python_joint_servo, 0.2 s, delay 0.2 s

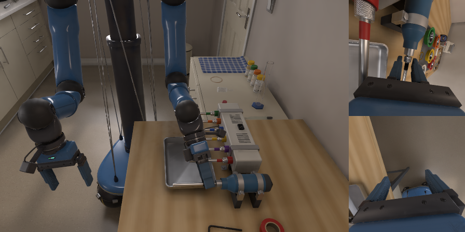R joints 3 34 87 9 -108 -166, 652 -212 956, 21 13 -97, -21 -96 -18, 94. L joints -8 23 88 -14 -63 -86, 727 175 934, 75 11 -65, 66 -13 74, 27. Torso joints 660. Camera 1108 -27 1520, -76 19 -62, 23 97 1
right.servo_j([0.048, 0.590, 1.512, 0.149, -1.887, -2.899])
right.gripper.move(0.094)
left.servo_j([-0.136, 0.398, 1.531, -0.241, -1.103, -1.504])
left.gripper.move(0.027)
torso.move(0.660)

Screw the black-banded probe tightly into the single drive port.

left.servo_j([-0.136, 0.401, 1.527, -0.241, -1.107, -1.505])
left.gripper.move(0.003)
